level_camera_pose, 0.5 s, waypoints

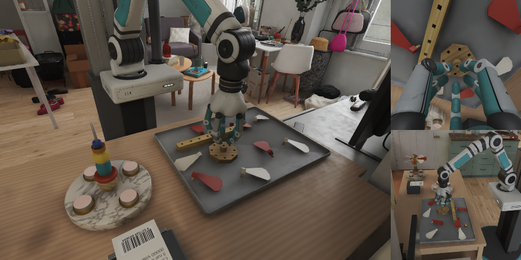R 95 354 502, -1 100 0, 2 0 -100, 32, tips 0 -24 146, 23 -8 146, 14 19 146, -14 19 147, -23 -7 147. Base. Camera 431, 2 56 83, 100 -3 0
R524588376499600500502500400032t500500500i500500500m500500500r500500500l500500500 B500500500

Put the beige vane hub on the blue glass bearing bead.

R525592376500600499501499400031i501499500r501499499l500500499
